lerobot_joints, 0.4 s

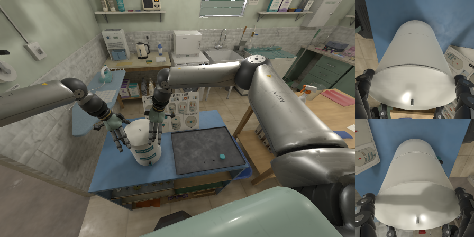R joints 100 21 -106 90 -59 14 -16, 573 1 1105, 2 33 -94, -100 5 -1, 126, tips 0 -76 145, 23 103 129, 0 74 146, -23 103 129. L joints 100 37 -106 91 -64 19 -36, 578 131 1104, -2 -33 -94, 100 -5 0, 126, tips 0 76 145, 23 -103 129, 0 -75 146, -23 -103 129. Torso joints 892. Base. Head -16 46. Camera 135 -21 1619, 67 -19 -72, -27 -96 0
{"right_j1.pos": 99.7, "right_j2.pos": 21.4, "right_j3.pos": -105.9, "right_j4.pos": 89.6, "right_j5.pos": -58.8, "right_j6.pos": 14.4, "right_j7.pos": -15.7, "right_grip.pos": 100, "right_thumb_x.pos": 0.0, "right_thumb_y.pos": -76.5, "right_thumb_z.pos": 144.9, "right_index_x.pos": 23.0, "right_index_y.pos": 102.5, "right_index_z.pos": 129.0, "right_middle_x.pos": 0.0, "right_middle_y.pos": 74.3, "right_middle_z.pos": 146.5, "right_ring_x.pos": -23.0, "right_ring_y.pos": 102.7, "right_ring_z.pos": 129.0, "left_j1.pos": 99.5, "left_j2.pos": 36.9, "left_j3.pos": -106.0, "left_j4.pos": 91.1, "left_j5.pos": -63.6, "left_j6.pos": 19.2, "left_j7.pos": -35.5, "left_grip.pos": 100, "left_thumb_x.pos": 0.0, "left_thumb_y.pos": 76.4, "left_thumb_z.pos": 144.6, "left_index_x.pos": 23.0, "left_index_y.pos": -102.6, "left_index_z.pos": 129.2, "left_middle_x.pos": 0.0, "left_middle_y.pos": -74.6, "left_middle_z.pos": 146.4, "left_ring_x.pos": -23.0, "left_ring_y.pos": -102.6, "left_ring_z.pos": 129.2, "t1.pos": 891.5, "forward.pos": 0.0, "left.pos": 0.0, "turn_left.pos": 0.0, "pan.pos": -15.8, "tilt.pos": 46.0}

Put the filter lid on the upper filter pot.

{"right_j1.pos": 99.5, "right_j2.pos": 22.7, "right_j3.pos": -105.9, "right_j4.pos": 90.5, "right_j5.pos": -58.3, "right_j6.pos": 14.1, "right_j7.pos": -16.1, "right_grip.pos": 74, "right_thumb_x.pos": 0.0, "right_thumb_y.pos": -61.6, "right_thumb_z.pos": 150.4, "right_index_x.pos": 23.0, "right_index_y.pos": 101.8, "right_index_z.pos": 129.7, "right_middle_x.pos": 0.0, "right_middle_y.pos": 49.9, "right_middle_z.pos": 153.1, "right_ring_x.pos": -23.0, "right_ring_y.pos": 101.9, "right_ring_z.pos": 129.5, "left_j1.pos": 99.3, "left_j2.pos": 37.8, "left_j3.pos": -106.2, "left_j4.pos": 91.0, "left_j5.pos": -63.4, "left_j6.pos": 19.5, "left_j7.pos": -36.8, "left_grip.pos": 71, "left_thumb_x.pos": 0.0, "left_thumb_y.pos": 59.3, "left_thumb_z.pos": 150.4, "left_index_x.pos": 23.0, "left_index_y.pos": -102.2, "left_index_z.pos": 129.4, "left_middle_x.pos": 0.0, "left_middle_y.pos": -49.2, "left_middle_z.pos": 153.2, "left_ring_x.pos": -23.0, "left_ring_y.pos": -102.2, "left_ring_z.pos": 129.4, "t1.pos": 891.5, "forward.pos": 0.0, "left.pos": 0.0, "turn_left.pos": 0.0, "pan.pos": -15.8, "tilt.pos": 46.0}
